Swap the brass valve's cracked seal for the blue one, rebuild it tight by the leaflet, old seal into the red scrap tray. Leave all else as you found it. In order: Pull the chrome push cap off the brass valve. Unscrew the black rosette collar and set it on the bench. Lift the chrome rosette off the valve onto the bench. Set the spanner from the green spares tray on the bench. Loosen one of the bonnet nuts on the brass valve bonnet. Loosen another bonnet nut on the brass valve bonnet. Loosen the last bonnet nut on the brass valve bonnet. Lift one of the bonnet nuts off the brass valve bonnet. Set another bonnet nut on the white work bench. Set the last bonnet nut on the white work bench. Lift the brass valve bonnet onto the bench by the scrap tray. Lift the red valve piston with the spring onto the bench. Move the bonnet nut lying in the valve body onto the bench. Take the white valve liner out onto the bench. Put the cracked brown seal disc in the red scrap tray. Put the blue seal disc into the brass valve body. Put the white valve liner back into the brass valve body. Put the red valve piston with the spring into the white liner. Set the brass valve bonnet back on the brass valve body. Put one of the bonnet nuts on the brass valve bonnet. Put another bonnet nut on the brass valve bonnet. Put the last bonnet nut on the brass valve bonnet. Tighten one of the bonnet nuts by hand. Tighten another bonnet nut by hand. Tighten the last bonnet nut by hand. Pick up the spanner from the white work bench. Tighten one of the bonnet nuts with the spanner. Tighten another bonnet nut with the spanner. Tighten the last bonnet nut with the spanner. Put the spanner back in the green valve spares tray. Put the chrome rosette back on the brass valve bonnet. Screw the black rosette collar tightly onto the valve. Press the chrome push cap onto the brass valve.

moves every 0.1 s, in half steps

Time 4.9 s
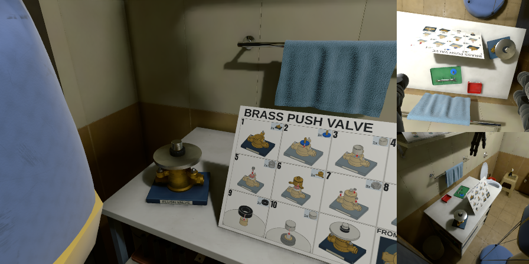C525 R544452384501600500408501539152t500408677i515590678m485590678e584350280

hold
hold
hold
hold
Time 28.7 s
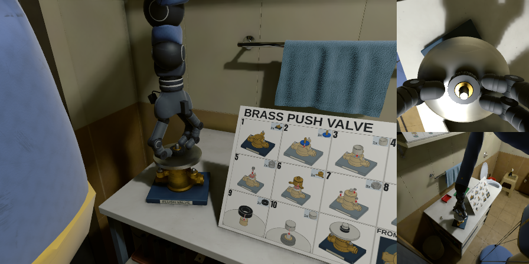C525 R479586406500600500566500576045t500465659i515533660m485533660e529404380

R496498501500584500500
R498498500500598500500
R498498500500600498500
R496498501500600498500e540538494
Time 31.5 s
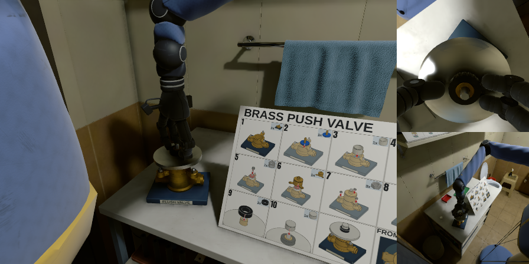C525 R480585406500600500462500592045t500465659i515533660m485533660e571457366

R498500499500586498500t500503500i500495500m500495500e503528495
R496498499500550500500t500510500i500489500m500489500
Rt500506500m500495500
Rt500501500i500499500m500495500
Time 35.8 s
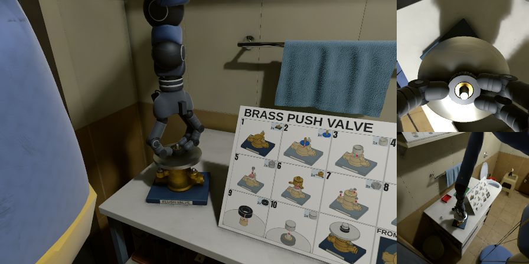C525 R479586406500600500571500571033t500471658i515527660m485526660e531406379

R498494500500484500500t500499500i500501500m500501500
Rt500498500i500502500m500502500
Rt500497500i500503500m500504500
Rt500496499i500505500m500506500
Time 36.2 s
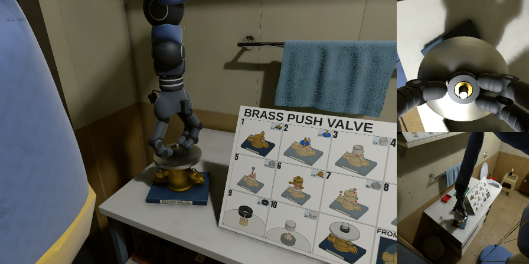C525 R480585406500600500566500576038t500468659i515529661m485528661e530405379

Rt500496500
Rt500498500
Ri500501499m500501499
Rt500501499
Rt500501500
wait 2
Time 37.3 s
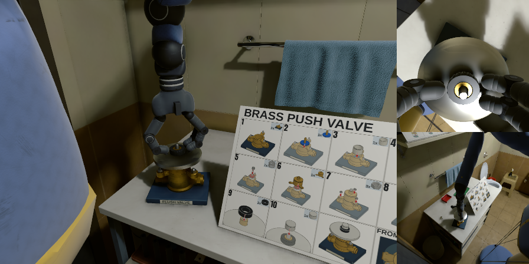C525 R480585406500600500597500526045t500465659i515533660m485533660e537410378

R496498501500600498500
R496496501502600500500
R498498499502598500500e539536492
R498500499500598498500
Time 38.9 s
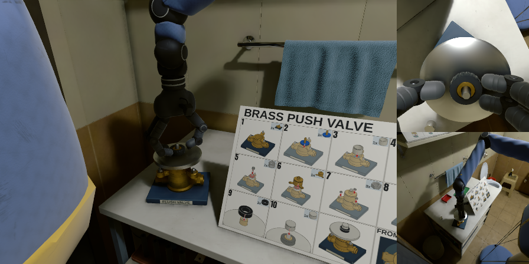C525 R481585407499600500407499464045t500465659i515533660m485533660e565441370

R497500495500596498500
R497498497501596498500
R497498497501594498500e511526493
R495498497500594500500
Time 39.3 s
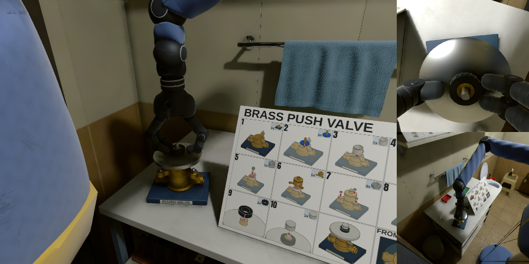C525 R481585406500600500407500536045t500465659i515533660m485533660e568449368

R495498497500594500500e512530491
R497498497500594498500
R495498497500594498500e510534491
R495498497500596500500e508530492
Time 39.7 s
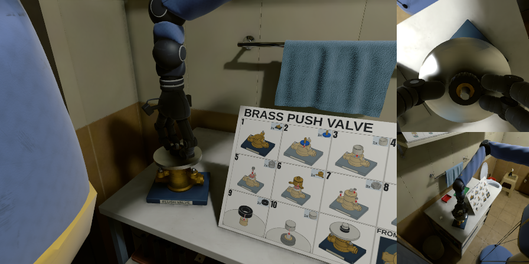C525 R480585406500600500454500589045t500465659i515533660m485533660e571456366

R496498499502596500500
R497500497501584498500t500503500i500495500m500495500
R496498499500550500500t500510500i500490500m500490500
Rt500506500i500495500m500495500
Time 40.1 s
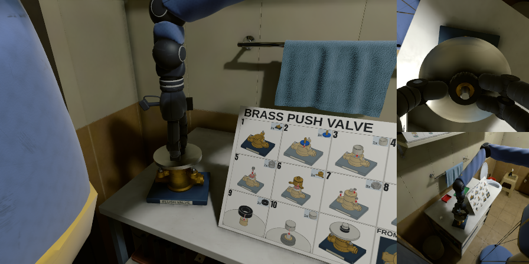C525 R480585406500600500502500600035t500470659i515528660m485528660e572461365

Rt500504500i500501500m500501500
Rt500501498i500498499m500498499
Rt500507496i500493497m500493497
Rt500511494i500488495m500488495
Rt500512495
Rt500512495i500489496m500489496
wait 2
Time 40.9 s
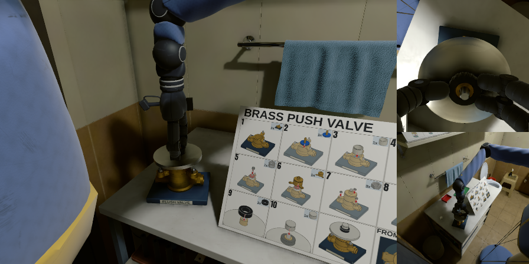C525 R480585406500600500501500600033t500471658i515527660m485527660e572462365

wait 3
R497496497
hold
hold
R498496499500460498500e497482505
R498496499500420500500
R498496499500406500500e492470508
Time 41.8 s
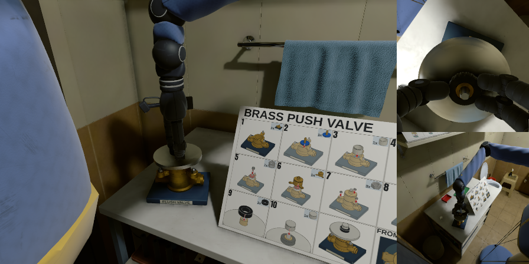C525 R480585406500600501472499596033t500471658i515527660m485527660e572459366

R498496499500406500500
R498496499500404500500
R498494499498404500500
R498494499500406498500e486464512
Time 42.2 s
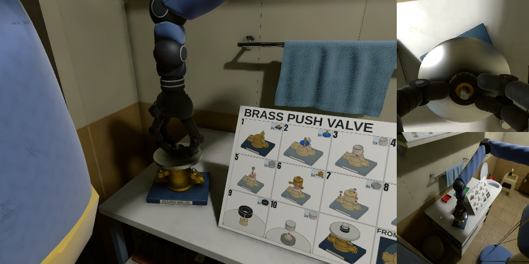C525 R480585406500600500415500553033t500471658i515527660m485527660e570453367

R498496499500406500500
R498496499500404500500e488468509
R498494499500404500500
R498496500500404500500
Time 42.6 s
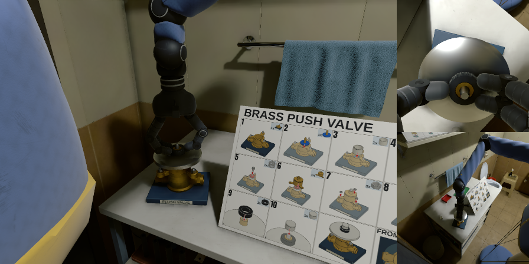C525 R480585406500600500401500484033t500471658i515527660m485527660e567445369

R498496499500404500500e485466508
R498494499500402500500
R498494499500400500500
R496494499500400500500e480464509
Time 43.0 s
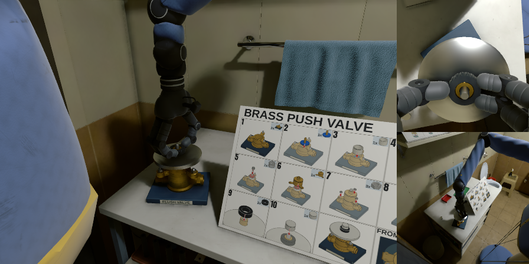C525 R480585407500600500439500421033t500471658i515527660m485527660e563438371

R496494499502402500500
R496494499502402500500e474462511
R498494499500400500500
R498494499500400500500e475462508
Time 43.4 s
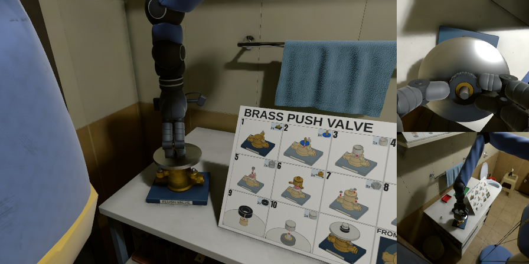C525 R480585407500600500510500401033t500471658i515527660m485527660e556429374

R498494499500400500500
R498494499500400500500
R498494499500402502500e471464507
R498494499500402502500
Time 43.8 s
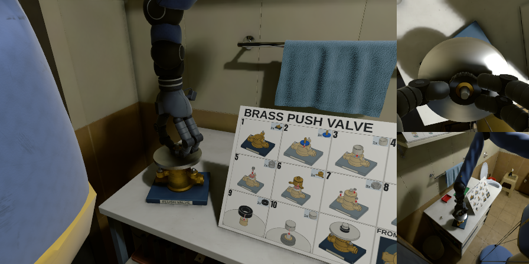C525 R479585407500600500576500435033t500471658i515527660m485527660e550421376

R498494499500400500500
R498494499500400500500e465466507
R500494498500400500500
R500494498500400500500
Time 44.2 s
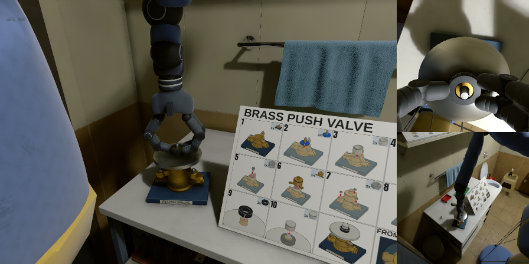C525 R479585406501600500600499505033t500471658i515527660m485526660e541413378

R500494498500402502500e462466505
R500492498499402502500
R500494498500410500500t500509497i500492497m500492497
R500494498500446500500t500503499i500497499m500498499
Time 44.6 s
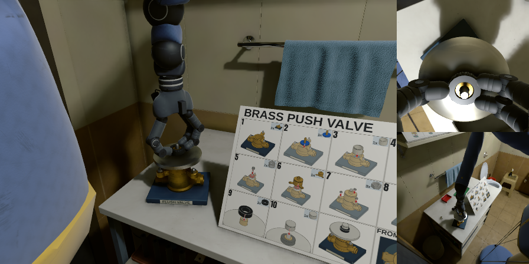C525 R479585406500600500571500570033t500471659i515527660m485527660e532406379

Rt500499500i500501500m500501500
Rt500498500i500502500m500502500
Rt500497500i500503500m500503500
Rt500496500i500505500m500505500
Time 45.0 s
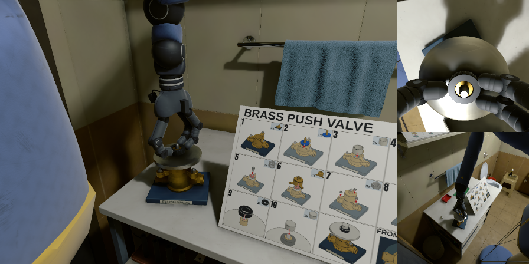C525 R480585406500600500566500575038t500468659i515529661m485529661e532405379

Rt500496500
Rt500498499
R496498499500510500500
R496498501500546500500
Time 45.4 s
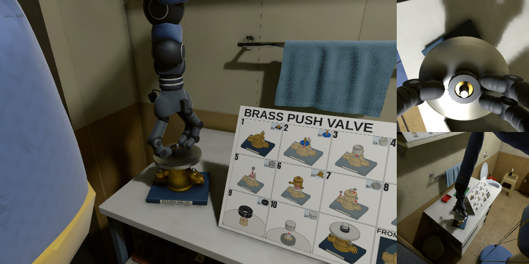C525 R479585406500600500568500573045t500465658i515533661m485533661e532406379

R496498501500582500500e536532497
R498498500500598498500m500500499
R496498499500600498500
R496498499502600500500e540540494
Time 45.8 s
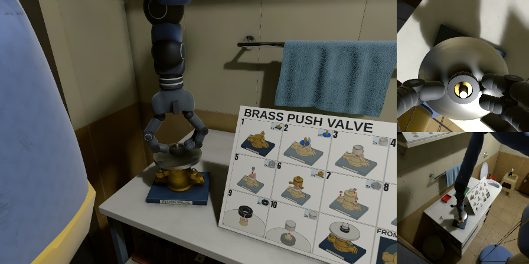C525 R479585406500600500599500514045t500465658i515533661m485533660e541412378

R498498500502600500500
R496498501500598498500
R496500501500598498500e533540494
R498500500500600500500
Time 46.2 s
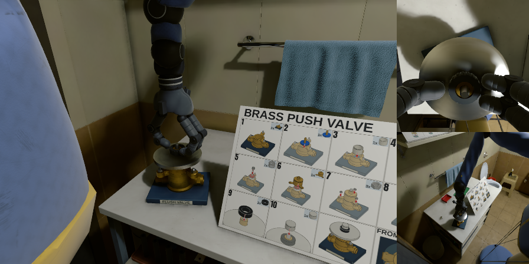C525 R479585407500600500581500442045t500465658i515533661m485533660e549420376

R500498498500600500500e536540489
R500498500500600498500
R498498499500600498500e525540494
R498498499500600498500
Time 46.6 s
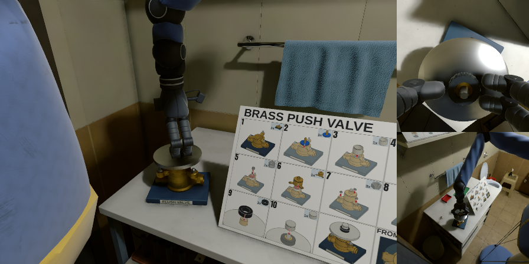C525 R480585407500600500518500402045t500465658i515533661m485533660e556428374

R500498500501598498500e525538492
R500500498501598498500
R498498499500590500500t500503500i500494499m500495500e522536490
R498498499500554500500t500510500m500490500
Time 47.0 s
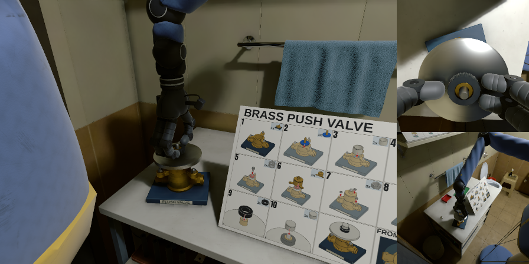C525 R480585407500600500448500415044t500466658i515532661m485532660e562436372

R498498499t500506500m500495500
Rt500504500i500495500m500499500
Rt500501499i500498499m500498499
R498498499500500500500t500506497i500494497m500493497
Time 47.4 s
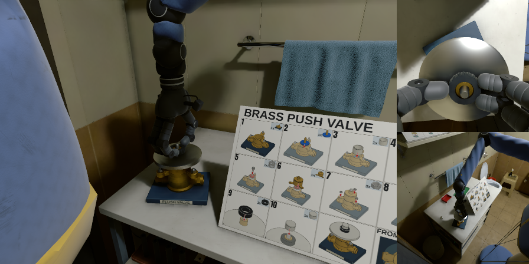C525 R480585407500600500441500419034t500471658i515528660m485527660e562437372

Rt500510495i500491496m500490496
Rt500508496i500493497m500492497
Rt500508497i500493498m500492498
hold
hold
Rm500492497
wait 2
R498498499500494500500
R498498499500458500500
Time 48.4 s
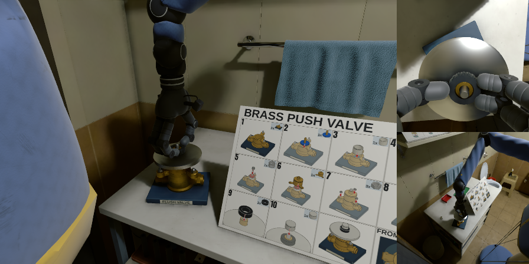C525 R480585407500600500443500418033t500471658i515527660m485527660e562437371

R498498499500420500500t500509496i500492497m500491496e478472510
R496498499500402500500t500510496m500490496
R496498499500400500500t500511495i500491496m500489496
R496498499500400500500t500512495i500490496e472466511
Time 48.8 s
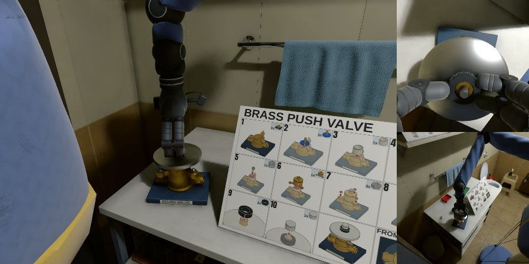C525 R480585407500600500507500400033t500471658i515527660m485526660e557430374

R496498499500400500500t500513495i500489496m500488496
R496496499500400500500m500488495
R498496499500400502500e469466508
R498498499500400502500
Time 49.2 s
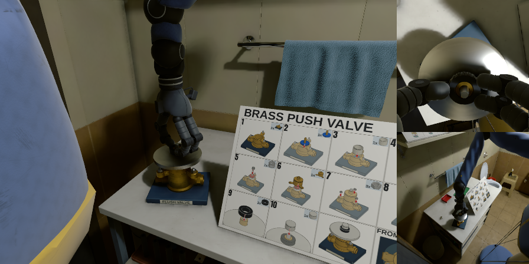C525 R479585406500600500574500433033t500472658i515527660m485526660e550421376

R498498499502400500500
R497496497500400500500e465464507
R497496497500400500500
R497496497500400500500
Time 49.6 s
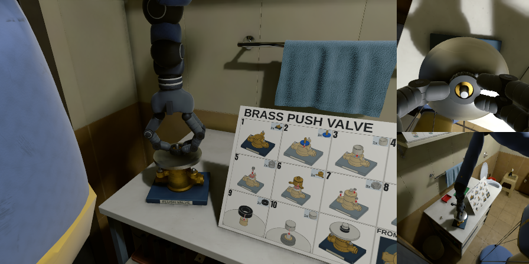C525 R479585406500600500600500502033t500471658i515527660m485526660e542413378

R500496498500400500500e461470508
R500498498500400500500
R498496499500408502500
R500496498500442500500
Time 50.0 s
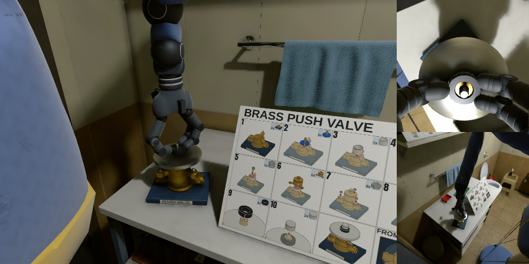C525 R479585406500600500572500569033t500472658i515527660m485526660e534406379

R500494498500480500500e508504498
R498494499e526516496
Re528518495
R498494499e526518496
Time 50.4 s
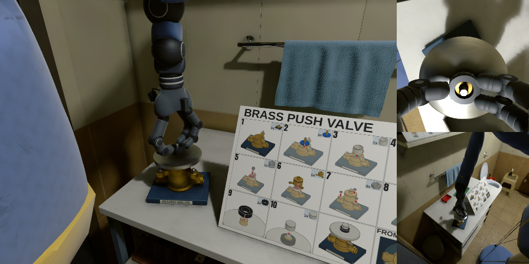C525 R480584406500600500565500576032t500471658i515527660m485526660e536408378

Re526522498
R496494499e526524498
R498494499e522520497
Re514512497
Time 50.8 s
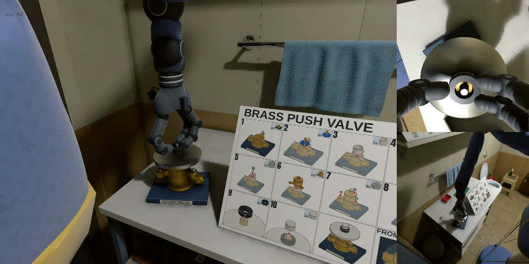C525 R479583406500600500566500575032t500471658i515527660m485526660e542411377

hold
hold
hold
R496484499e521512495
